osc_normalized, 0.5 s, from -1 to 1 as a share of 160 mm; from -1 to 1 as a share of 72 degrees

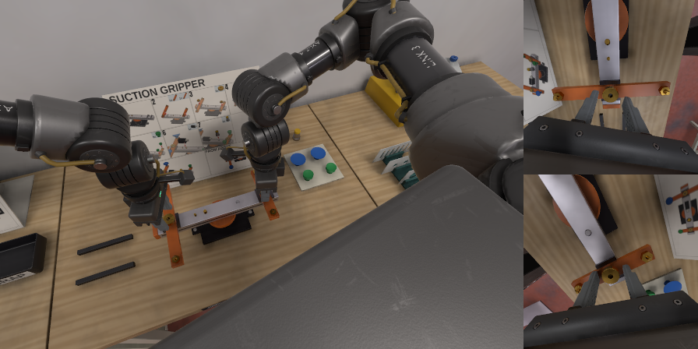R 401 -212 974, 0 0 -100, 90 -43 0, 43. L 446 36 991, 0 0 -100, -89 45 0, 43. Base. Head -30 56. Camera 112 -36 1543, 48 -28 -83, -50 -86 0

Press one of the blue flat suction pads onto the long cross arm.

[0.000, 0.000, 0.000, 0.000, 0.000, 0.000, 0.22, 0.028, 0.626, 0.206, 0.001, -0.003, 0.359, 0.21, 0.000, 0.000, 0.000, 0.000, 0.000]
